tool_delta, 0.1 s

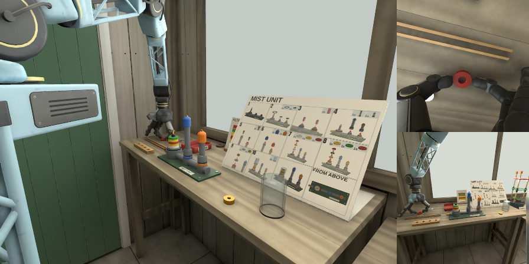R -200 305 1153, -2 100 1, -72 -2 69, 39, tips 0 -33 158, 30 124 157, 0 30 160, -30 124 157. Camera 312, 0 23 97, 100 1 0

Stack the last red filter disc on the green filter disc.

R500500497500500500496t500505500i500502500m500501500r500501500
